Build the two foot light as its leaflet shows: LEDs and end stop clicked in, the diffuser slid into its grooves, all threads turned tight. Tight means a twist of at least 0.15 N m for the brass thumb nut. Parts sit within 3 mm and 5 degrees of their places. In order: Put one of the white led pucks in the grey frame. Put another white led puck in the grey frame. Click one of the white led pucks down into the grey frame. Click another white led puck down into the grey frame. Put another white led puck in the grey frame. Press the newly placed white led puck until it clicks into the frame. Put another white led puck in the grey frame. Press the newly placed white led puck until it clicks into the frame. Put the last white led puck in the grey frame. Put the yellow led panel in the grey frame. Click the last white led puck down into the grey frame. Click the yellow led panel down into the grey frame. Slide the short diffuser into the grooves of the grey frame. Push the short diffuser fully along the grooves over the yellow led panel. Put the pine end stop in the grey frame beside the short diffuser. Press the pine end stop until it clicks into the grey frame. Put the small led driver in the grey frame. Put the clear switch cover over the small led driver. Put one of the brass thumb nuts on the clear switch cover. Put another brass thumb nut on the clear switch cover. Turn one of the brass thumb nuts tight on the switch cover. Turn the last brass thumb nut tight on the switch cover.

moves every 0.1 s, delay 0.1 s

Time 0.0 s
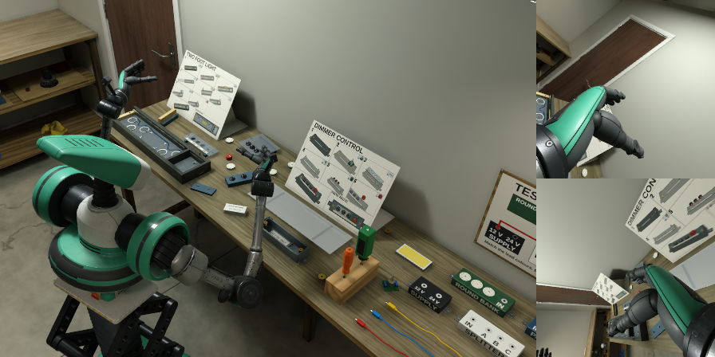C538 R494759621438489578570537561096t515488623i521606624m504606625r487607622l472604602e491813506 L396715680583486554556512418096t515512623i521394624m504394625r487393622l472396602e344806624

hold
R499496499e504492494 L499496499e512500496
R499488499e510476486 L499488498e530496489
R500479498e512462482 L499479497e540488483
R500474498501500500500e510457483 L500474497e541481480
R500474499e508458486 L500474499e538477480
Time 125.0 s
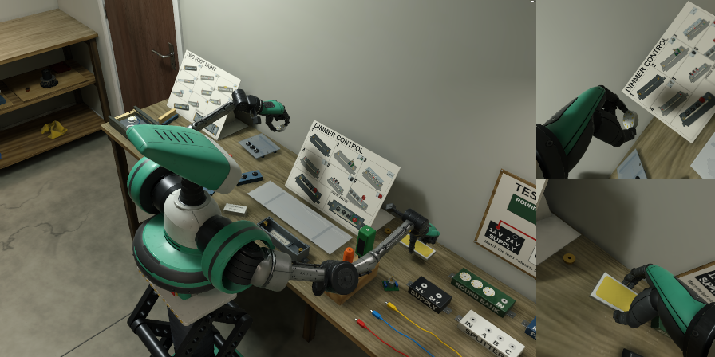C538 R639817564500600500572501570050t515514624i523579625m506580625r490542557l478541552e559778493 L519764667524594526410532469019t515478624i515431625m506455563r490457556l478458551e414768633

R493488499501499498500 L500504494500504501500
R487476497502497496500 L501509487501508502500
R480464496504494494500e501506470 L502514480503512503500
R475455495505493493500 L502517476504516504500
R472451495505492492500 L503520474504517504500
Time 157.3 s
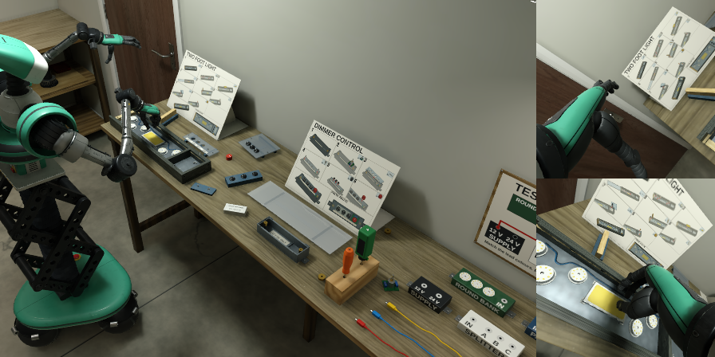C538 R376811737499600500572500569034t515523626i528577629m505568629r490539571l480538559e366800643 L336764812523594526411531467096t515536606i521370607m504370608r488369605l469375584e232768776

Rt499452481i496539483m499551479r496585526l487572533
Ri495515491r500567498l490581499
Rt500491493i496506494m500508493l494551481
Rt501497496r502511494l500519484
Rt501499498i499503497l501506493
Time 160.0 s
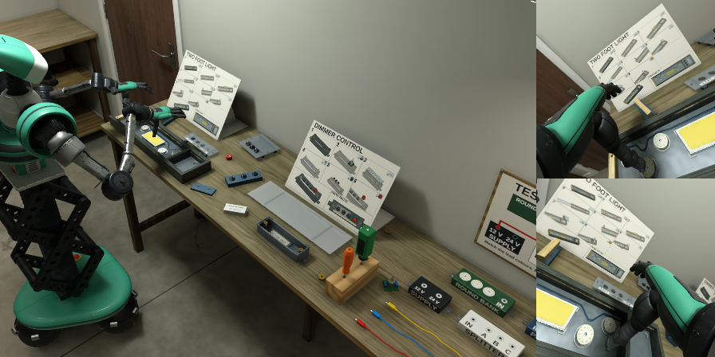C538 R400799718522594525571467562096t515472614i521621614m504622616r488622612l472617592e371796612 L358799765530594515430532436096t515527614i521379614m504378616r488378612l472385594e251792764

B503479501
B504474501
B505469501
B505465500
B506460500
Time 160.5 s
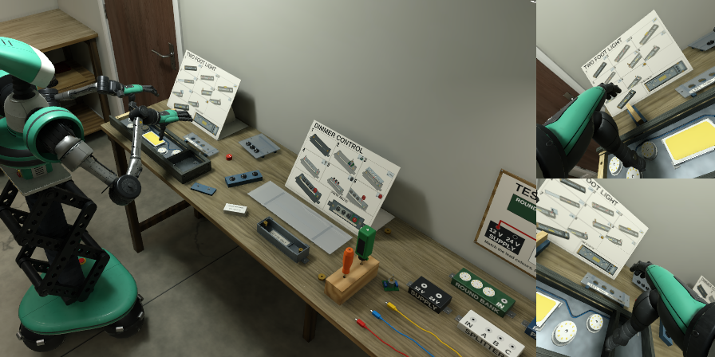C538 R409799711522594525571467562096t515472614i521621614m504622616r488622612l472617592e381796605 L368799757530594515431532436096t515527614i521379614m504378616r488378612l472385594e260792757

B506456501
B507452501
B507448501
B508444501
B509441501
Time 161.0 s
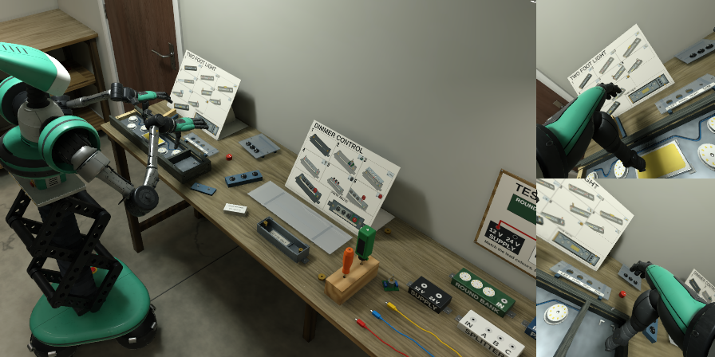C538 R428799696522594525571467563096t515472614i521621614m504622616r488622612l472617592e400796590 L386799742530594515431532436096t515527614i521379614m504378616r488378612l472385594e279792741

B509439501
B509437501
B510435501
B510433501
B510431501
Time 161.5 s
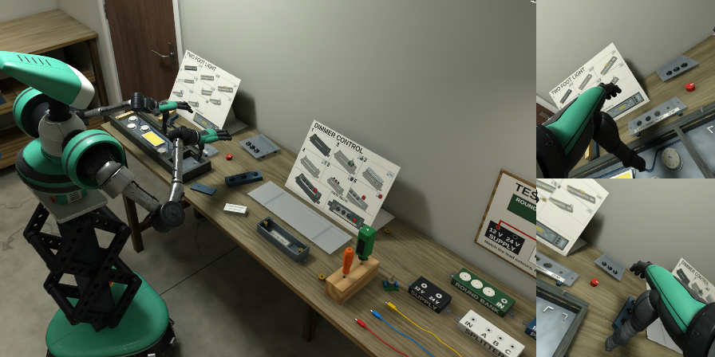C538 R454799675522594525570467563096t515472614i521621614m504622616r488622612l472617592e426796569 L412799721530594515431532435096t515527614i521379614m504378616r488378612l472385594e304792720

B510431501
B511431502
B511431502
B510431501
B510432501
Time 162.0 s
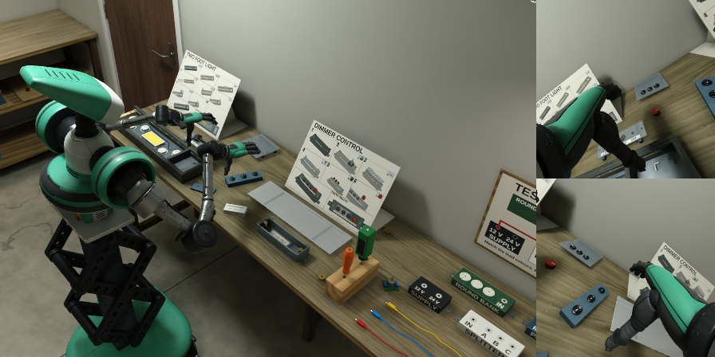C538 R484799653522594525570467563096t515472614i521621614m504622616r488622612l472617592e456796547 L442799699530594516431532435096t515527614i521379614m504378616r488378612l472385594e333792697

B510433501
B509435501
B509437501
B509440501
B509443501
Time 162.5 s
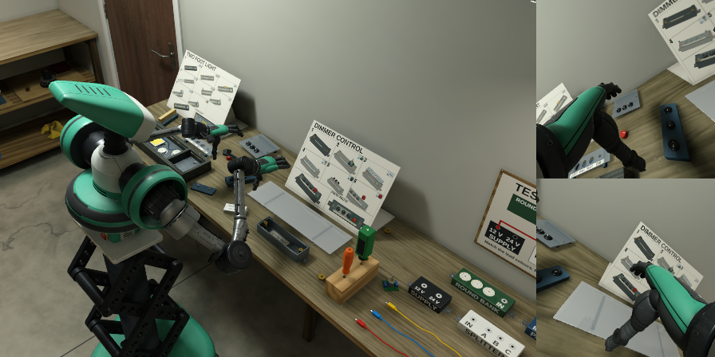C538 R512799631522594525570467563096t515472614i521621614m504622616r488622612l472617592e485796525 L470799677529594516431532435096t515527614i521379614m504378616r488378612l472385594e361792675

B508446501
B507449501
B507453501
B506457501
B506462501
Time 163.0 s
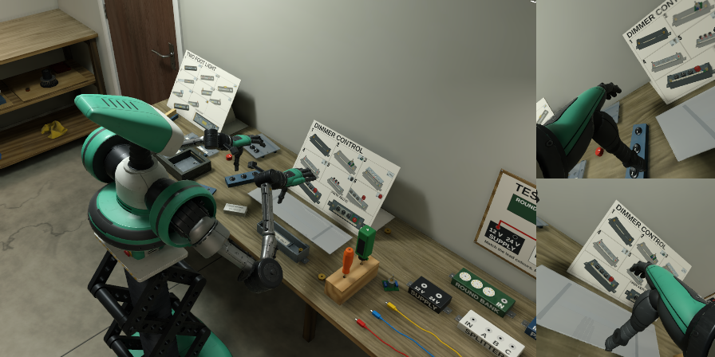C538 R535799614522594525570467564096t515472614i521621614m504622616r488622612l472617592e508796508 L492799659529594516432532435096t515527614i521379614m504378616r488378612l472385594e384792657

B505467500
B504471500
B503476500
B503481501
B502487500
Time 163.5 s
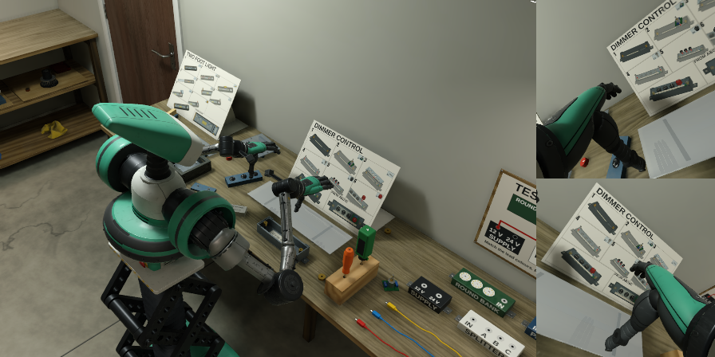C538 R549799603521594525570467564096t515472614i521621614m504622616r488622612l472617592e522796497 L506799649529594516432532434096t515527614i521379614m504378616r488378612l472385594e397792646

B501492500
hold
hold
hold
hold
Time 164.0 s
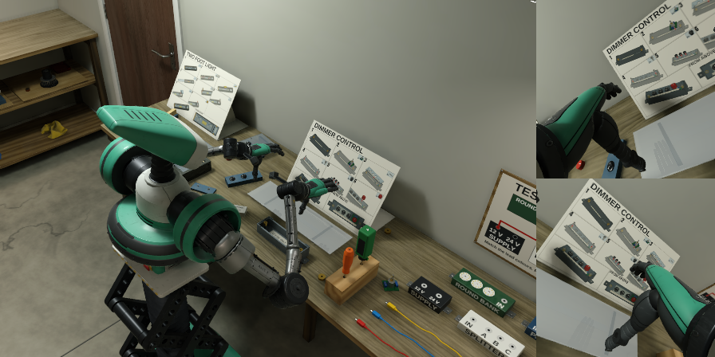C538 R551799601522594525570467564096t515472614i521621614m504622616r488622612l472617592e525796495 L509799647529594516432532434096t515527614i521379614m504378616r488378612l472385594e400792644

hold
hold
R500500498498500502500 L501500499499500503500
R501499497495500505500 L501499497497500506500
R502499495492501507500 L503499495495501510500
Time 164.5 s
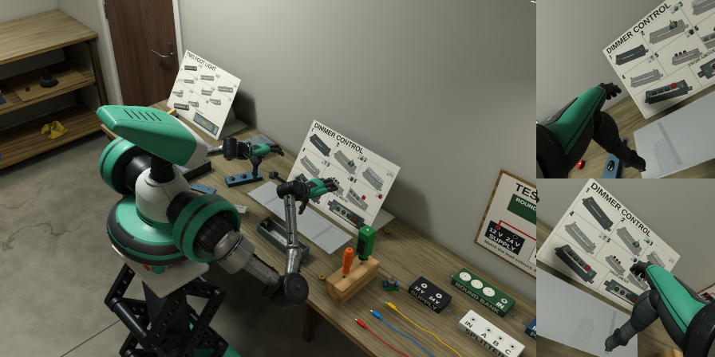C538 R551799601521595524570468564096t515472614i521621614m504622616r488622612l472617592e525796495 L509799647528595515431531434096t515527614i521379614m504378616r488378612l472385594e401792644

R502499494489501509500 L504499494493501513500
R502500494488501510500 L505499494493501513500
R502499494489500510500 L504499494493501513500
R501499495491500508500 L503499495495500511500
R501499496494500505500 L502499496496500507500
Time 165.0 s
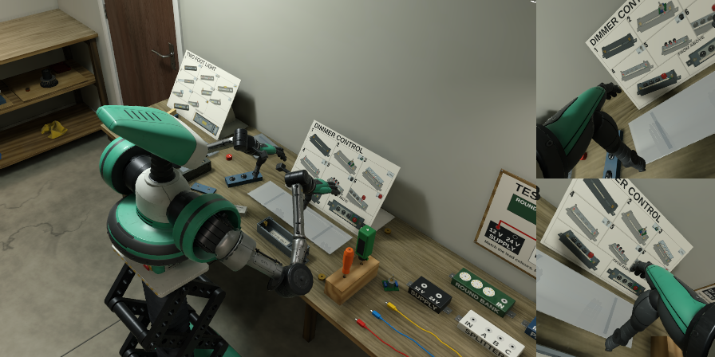C538 R552799597505600506574492567096t515472614i521621614m504622616r488622612l472617592e529793502 L510799643507600504426508433096t515527614i521379614m504378616r488378612l472385594e413788644

R500500497497500503500 L500500497498500504500
L500499499
hold
hold
hold
R502509501 L500510500
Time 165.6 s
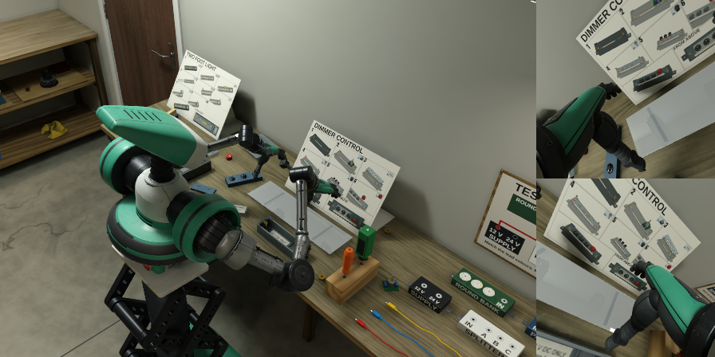C538 R552799596500600500574500567096t515472614i521621614m504622616r488622612l472617592e529792504 L510799642500600500426500433096t515527614i521379614m504378616r488378612l472385594e417787643

R503520502 L501521500
R504530502500499499500 L502530501500499499500
R505534502 L502534501
R504534501 L501535501
R502531501 L500532500
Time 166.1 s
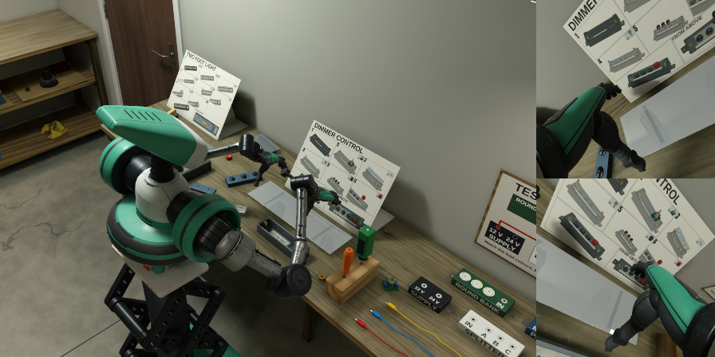C538 R554810597500600500573500568096t515472614i521621614m504622616r488622612l472617592e527795501 L511810642500600500427500432096t515527614i521379614m504378616r488378612l472385594e414791641

R500530501500500500500 L500530499e492507497
R500529500 L500528500e493506497
R500526500 L500526501e494506497
R500523500 L500523500
R499518500 L500518500
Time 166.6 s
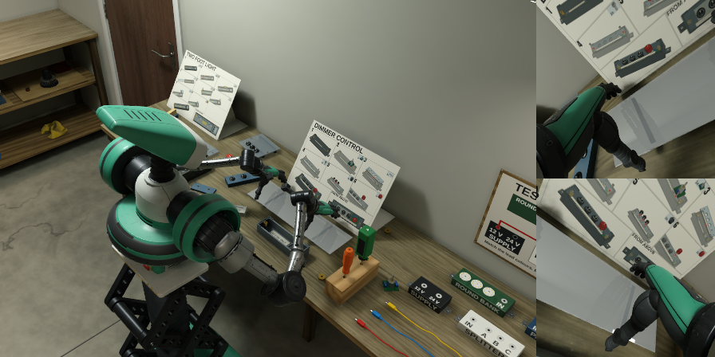C538 R554826597500600500573500568096t515472614i521621614m504622616r488622612l472617592e523799498 L511826642500600500427500432096t515527614i521379614m504378616r488378612l472385594e410796639

R500511500 L500512500
R500505500
hold
L500500500
hold
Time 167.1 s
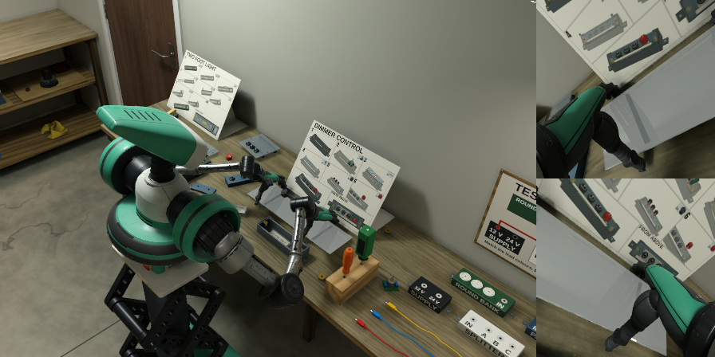C538 R554832597500600500573500568096t515472614i521621614m504622616r488622612l472617592e522800497 L511832642501600500427500432096t515527614i521379614m504378616r488378612l472385594e409797638

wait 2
Rt500505503i500495504m500494504r500496503l500495505 Lt500496503i500505504m500505504r500506504l500505504
Lt500495504
Rt500504503i500494504m500494504r500495503l500495504 Lt500496503i500506504m500505504r500506504l499505504
Rt500502502i500498501m500494504r500495503l500494504 Li500507504m500506503r500506503l499506504
Rt500500501i500497501m500499500r500495503l500494504 Lt501503498i500502501m500506503r500506503l499507504
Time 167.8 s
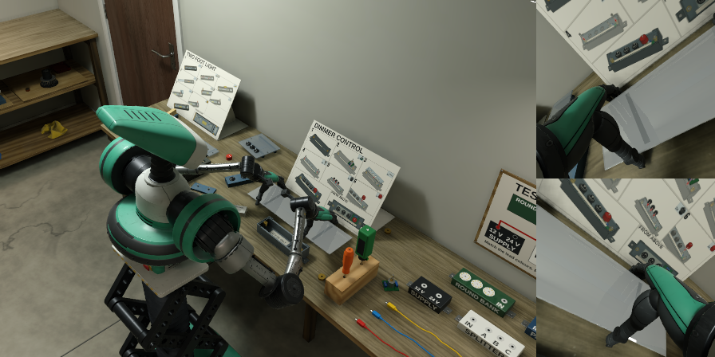C538 R554832597500600500573500568096t515476617i521617618m504616620r488617615l472611598e522800497 L511832642501600500427500432096t515523617i521383618m504383620r488384616l473392600e409797638

Rt500501500i500496502m500499499r500494504l500499500 Lt501501498i500503501m500501500r500501500l500503502
Rt501506501i500495502m500499499r500501500 Lt500494502i500504501l500496497
Rt501509503i500494503m500497501r500499500 Lt499488505i500505502m500500499r500499500
Rr500498501 Lt499487506i500506503m500503501
Rt500505502m500496501r500498501 Lt500490503m500505501r500502501
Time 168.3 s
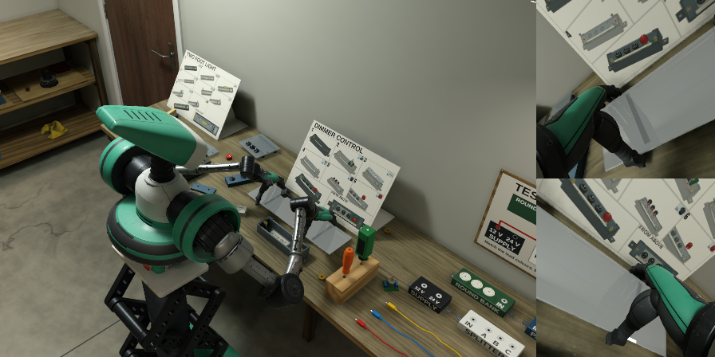C538 R554832597501600500573499568096t515478618i521616619m504615620r488616617l473603603e522800497 L511832642501600500427500432096t515522617i521385619m504385621r488385617l473397603e409797638

Ri500493503 Lt500492502i500508503r500505502
R500501500t499505501r500497501
Li500509503
L500500500
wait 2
R500498500 L500498500500499500500
R500493500 L500493500
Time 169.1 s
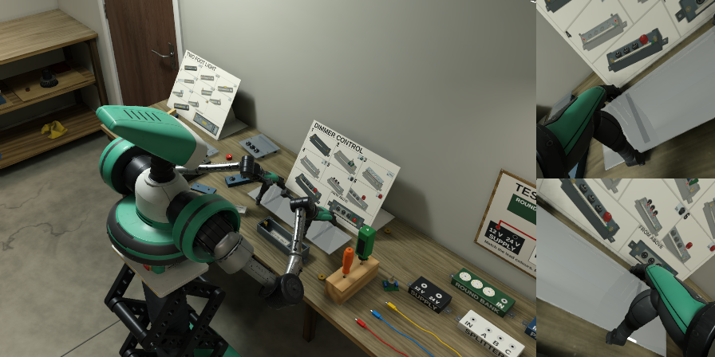C538 R554832597501600500573499568096t515479618i521616619m504615621r488616617l473604602e522800497 L511832642500600500426500432096t515521618i521385619m504385620r488385617l473397603e409797638

R500489500 L500488500
R500486500 L500486500t499493502
R500486500 L500487500
R500487500 L500488500
R500490500 L500490500
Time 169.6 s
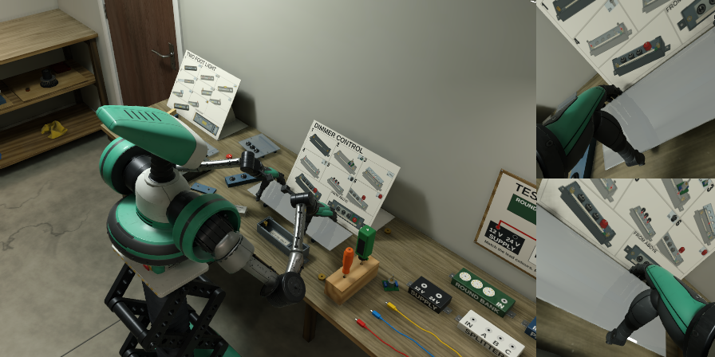C538 R554826597500600500573500568096t515479618i521616619m504615621r488615617l473604602e523799498 L511826642500600500427500432096t515521618i521385619m504385620r488385617l473397603e410796639

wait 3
Rt498504501m500495501r500498500l499503498
hold
Lt498494502m500506502l499497498
Rr501500500
hold
R499493500 L499493500
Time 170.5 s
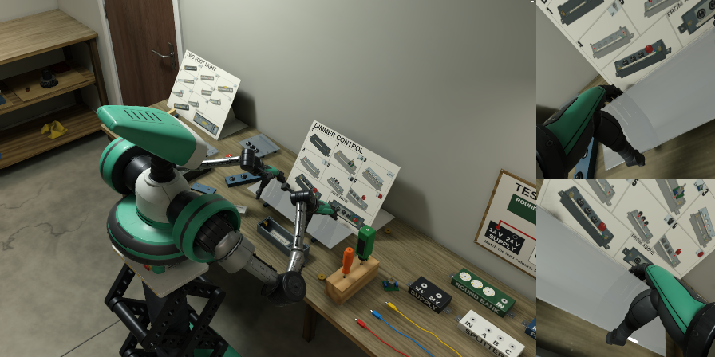C538 R554825597500600500573500568096t515479618i521616619m504615621r488616616l473604602e523799498 L511825642500600500427500432096t515521618i521385619m504386621r488386618l473397603e410795639

R499482500 L499483499
R499473502 L499473501
R497469504e510490511 L497469504
R491472512 L490472512
R483480523499499500500 L482481522501499500500
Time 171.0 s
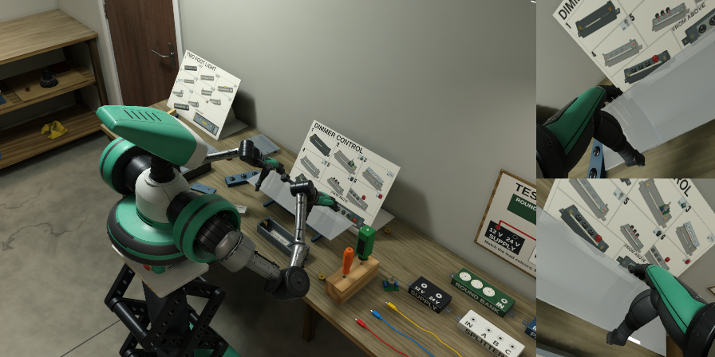C538 R553813598501600500573499568096t515479618i521616619m504615621r488616616l473604602e526796501 L510814644500600500427500432096t514521618i521385619m504386621r488386618l473397603e412793641

R477489532 L476490531e475491513
R474495535 L473496535500499500500
R473499536 L473498536
R474500536500499500500t500504501r499499500 L473499535
R474499536 L473500535500499500500
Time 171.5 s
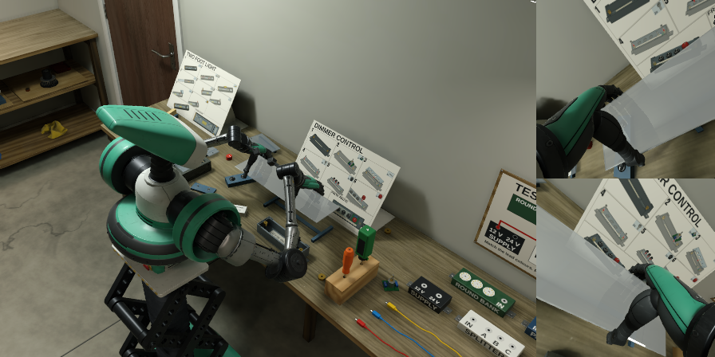C538 R540810616501600500573500569096t515479618i521616619m504615621r488616616l473605602e525796519 L497810661500600500428500431096t514521618i521385619m504386621r488386618l473397603e400789647

R474499536 L473500535
R473499536500499501500 L472500535
R473499536e489492532 L472499535501499499500
R476499533t499503501m500494502r499500500e495487528 L475500532
R480499527e497486523 L479499527
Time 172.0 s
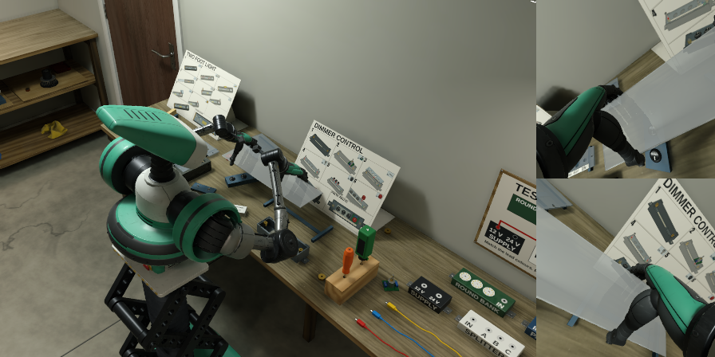C538 R526809635500600499571500570096t515479618i521616619m504615621r488616616l473605602e519794537 L482810679501600500428501430096t514521618i521386619m504386621r488386618l473397603e385785649

R487500517500500500500e496492515 L486499517
R494499507e497497507 L494498508
R499499501e500499501 L499500501
Lt499494502i499508503r501504501
hold
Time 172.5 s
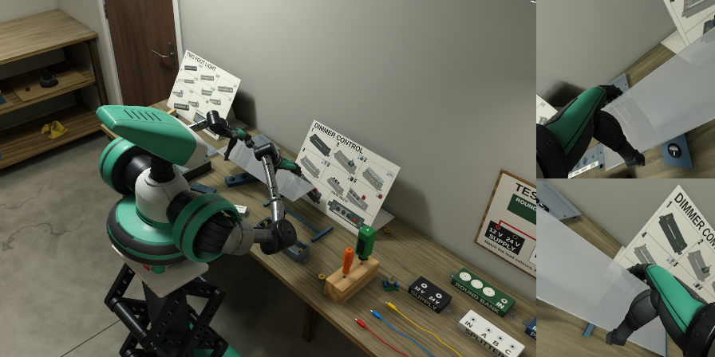C538 R522809641501600500571500570096t515479618i521616619m504614621r487616616l472605602e517790544 L477810686501600500429501430096t514521618i521385619m504386621r488386618l473397603e379782649

hold
hold
Lr500502501 B500502500
B499504500
B499507500
B499509500
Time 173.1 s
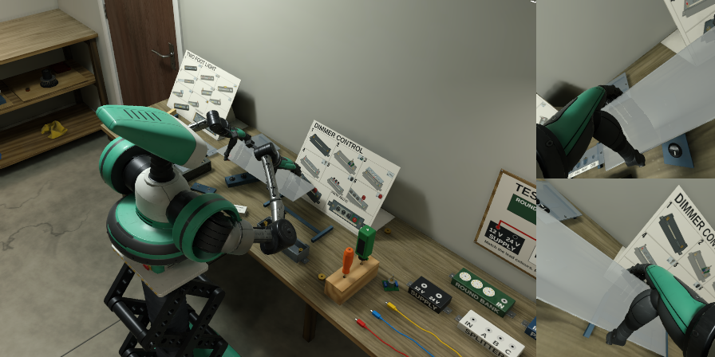C538 R521810642501600500571500570096t515479618i521616619m504614621r487616616l472606601e517790545 L477810686500600500429501430096t515522618i521386619m504386621r488386618l473396603e379782650

B498512500
B498515500
B498518500
B497521500
B496523500
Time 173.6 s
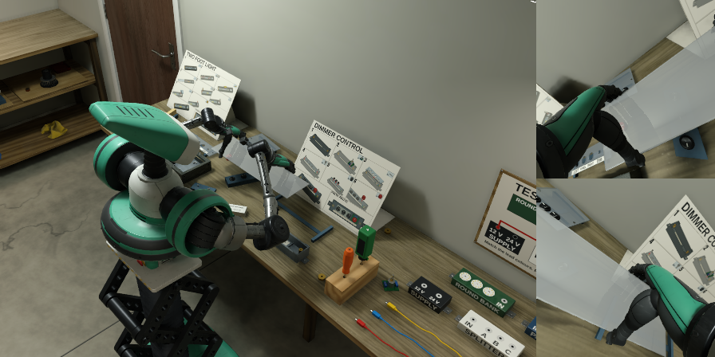C538 R515809647501600500571500570096t515479618i521616619m504614621r487616616l472606601e511790549 L470810691500600500429501430096t515522618i521386619m504386621r488386618l473396602e373782654

B496526500
B496528500
B496531500
B496533500
B495536500
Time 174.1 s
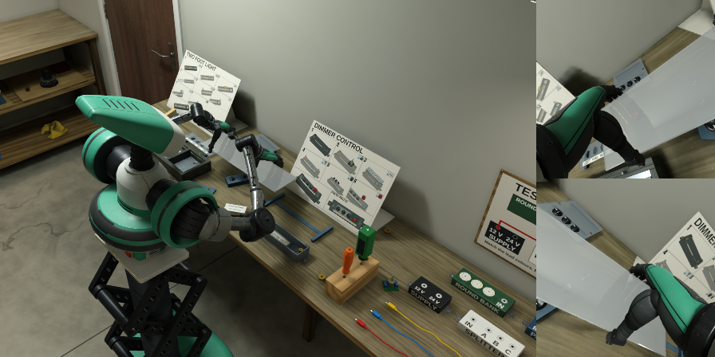C538 R503809656501600500571500570096t515479618i521616619m504614621r487616616l472606601e500790558 L458810700500600500429501430096t515522618i521386619m504386621r488386618l472396602e362782663

B495538500
B495540500
B494541499
B493543499
B494546500
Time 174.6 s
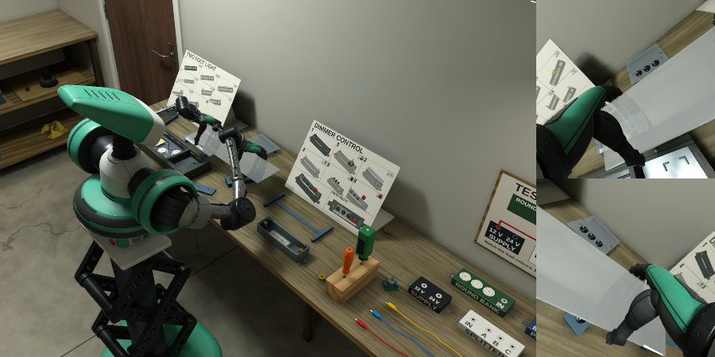C538 R486810669501600500571500570096t515479618i521616619m504614621r487616616l472606601e484790571 L442810713501600500428501430096t515522618i521386619m504386621r488386618l472396602e345782676

B494548500
B493549500
B493550500
B493552500
B493553500
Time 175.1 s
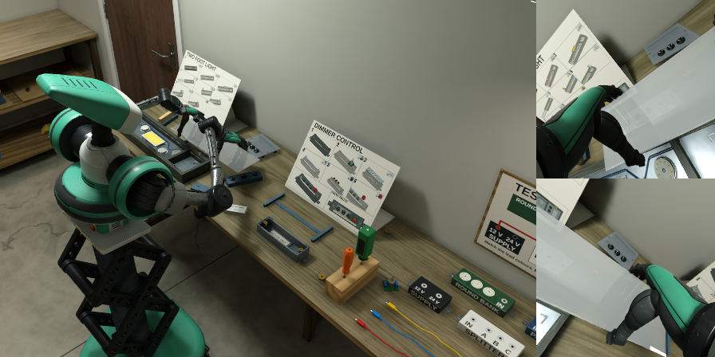C538 R465809685501600500571500570096t515479618i521616619m504614621r487616616l472606601e463790586 L421810730501600500428501430096t515522618i521386619m504386621r488386618l472395602e325782692

B492554500
Ri499494502r501499500 B492555500
B492556500
B492557500
B492558500
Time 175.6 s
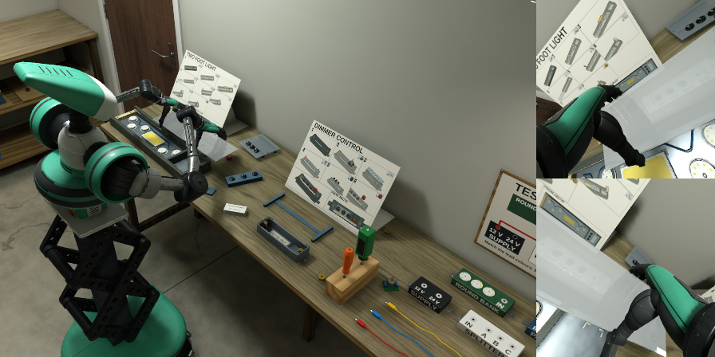C538 R441809704501600500571500570096t515479618i521615619m504614621r488616616l472606601e440790605 L397810748501600500428501430096t515522618i521386619m504386621r488386618l472395602e302782710

B492558499
B492558499
B492559500
B492559500
Li501508504r500504501 B492559500
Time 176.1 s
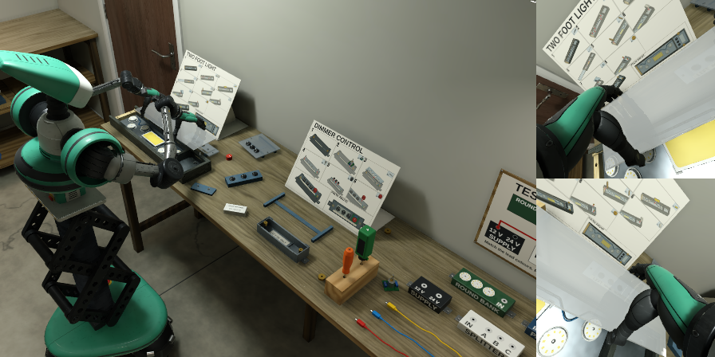C538 R417809723501600500571500570096t515479618i521615619m504614621r488616616l472606601e415790624 L372810767501600500428501430096t515522618i521386619m504386621r488386618l472395602e277782729

B492558500
B492558500
Lt498494502i500508503r500502501 B492558500
B492557500
B492556500
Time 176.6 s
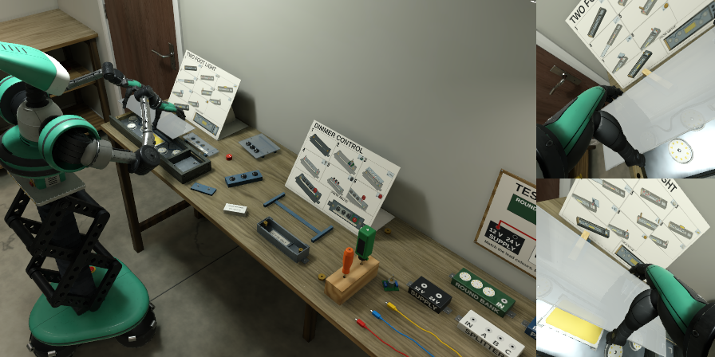C538 R392810743501600500572500570096t515479618i521615619m504614621r488616616l472606601e390790644 L348810787501600500428501430096t515522618i521386620m504386621r488386618l472395602e252782749

B492555500
Rt500503501i500495502r499499501 B492555500
B492554500
B493552499
B493551499
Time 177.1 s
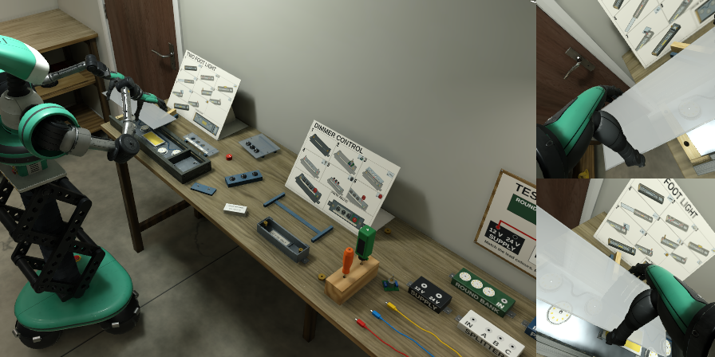C538 R368809761501600500571500570096t515479618i521615619m504614621r487616616l472606601e366790662 L324810805501600500428501430096t515522618i521386620m504386621r488386618l472395602e228782767

B493549500
B493548500
Rt499503501r500498501 Lr500504501 B494546500
B494544500
B494542500
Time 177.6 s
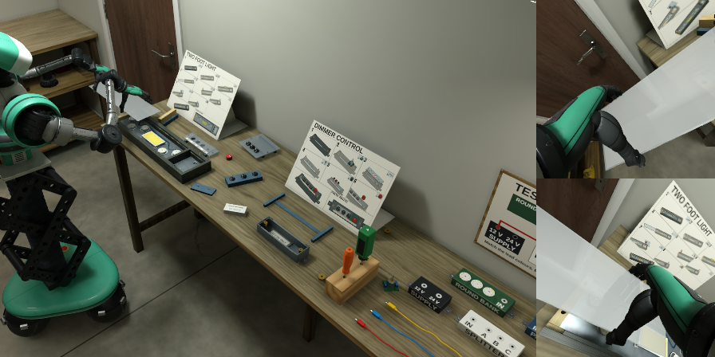C538 R348809777501600500572500570096t515479618i521615619m504614621r487616616l472606601e345790678 L304810821501600500428501430096t515522618i521386620m504386621r488386618l472395602e207782784

Lt499494502i499507503r500502501 B494540500
B495538500
B495536500
B496534500
B496531500
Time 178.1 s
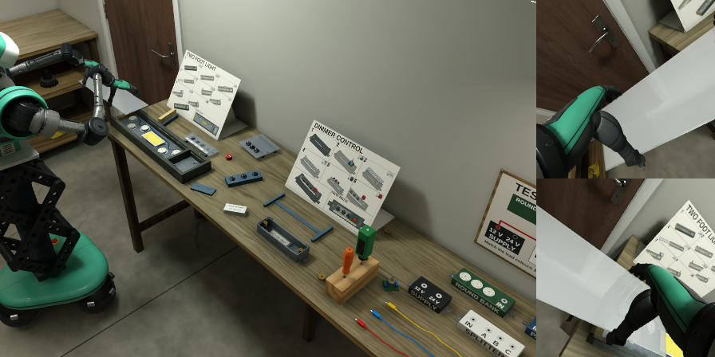C538 R331809790501600500572500570096t515478618i521615619m504614621r487615617l472606601e328790691 L287810834501600500428501430096t515522618i521386620m504386621r488386618l472395602e190782797

B496529500
B496526500
B497524500
B497521500
B497519500
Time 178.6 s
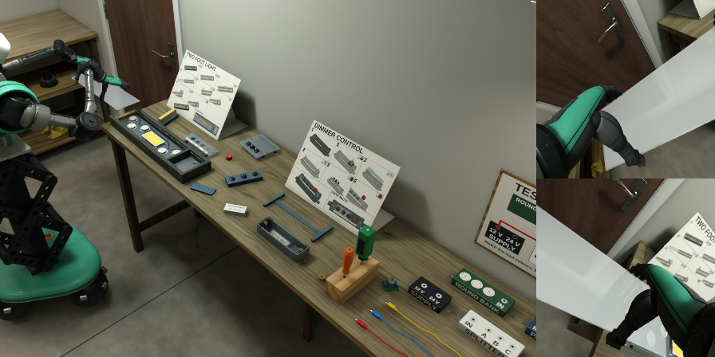C538 R320809799501600500572500570096t515478618i521615619m504614621r487615617l472606601e317790701 L276810843501600500428501430096t515522618i521386620m504386621r488386618l472395602e179782806

Li500507502r500504501 B498516500
B498513500
B498510500
B499507500
Lr500502501 B500504500
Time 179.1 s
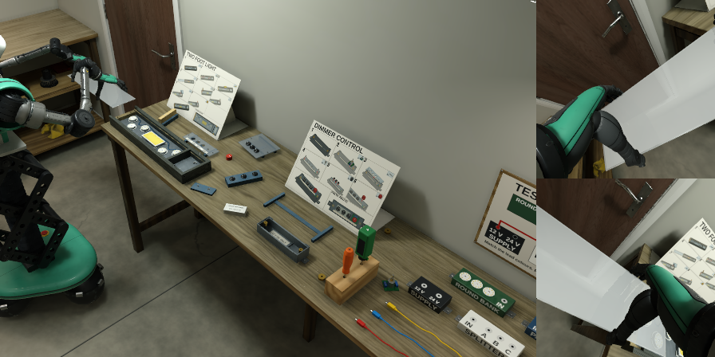C538 R314809803501600500572500570096t515478618i521615619m504614621r487615617l472606601e310790706 L270810848501600500428501430096t515522618i521386619m504386621r488386618l472395602e172782811

hold
hold
hold
hold
Lr500504501
